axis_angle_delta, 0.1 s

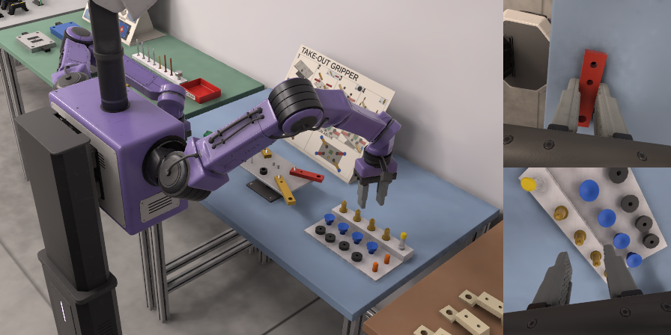R 522 -409 970, 0 0 -100, -90 43 0, 40. L 344 210 864, 0 0 -100, 100 1 0, 21. Base. Camera -562 -1171 1938, 55 62 -56, 75 -66 1

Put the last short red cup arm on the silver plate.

right rotation: -0.54 0.06 -0.84 0.1
left position: 0.0 0.0 0.4; gripper: 0.0
base: 0.0 0.0 0.0
